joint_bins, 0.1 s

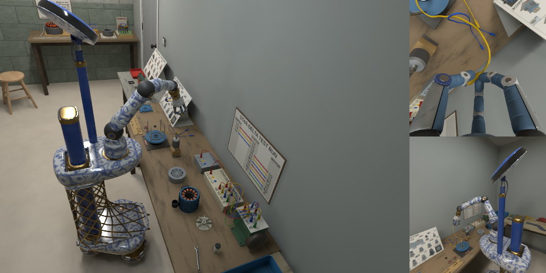R joints 23 31 60 101 -46 49 39, 562 188 266, 36 8 -93, 89 27 37, 5, tips 0 -14 144, 7 7 142, -5 6 142. Torso joints 585. Base. Camera -66 -1369 1302, 38 71 -59, 91 -40 11

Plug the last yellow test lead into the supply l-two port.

130 113 125 136 131 116 152 18 128 128 128 128 128 128 128 128 128 128 128 128 128
